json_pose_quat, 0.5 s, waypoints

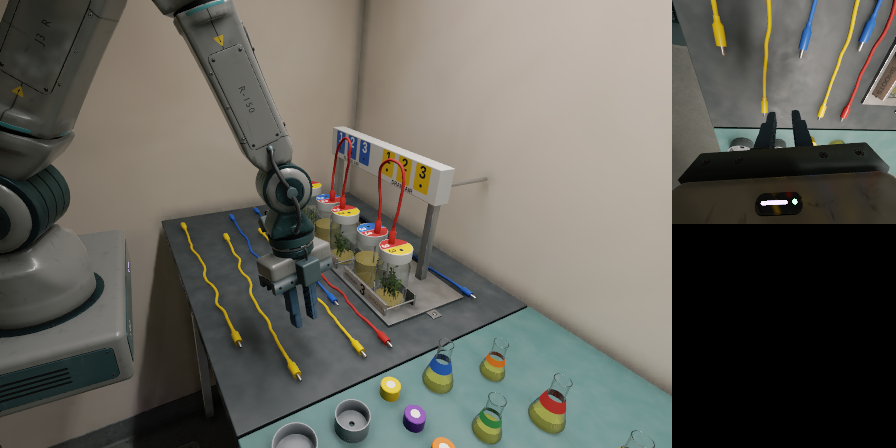R 428 -153 90, 11 -14 -98, 97 24 7, 21. Base. Camera 231 -598 495, 44 79 -43, 89 -46 6
{"arm": {"position": [0.428, -0.153, 0.090], "rotation": [0.085, 0.618, 0.781, -0.021], "gripper": 0.021}, "base": [0.000, 0.000, 0.000]}

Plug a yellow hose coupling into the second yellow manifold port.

{"arm": {"position": [0.400, -0.172, 0.072], "rotation": [0.031, 0.682, 0.730, -0.029]}}
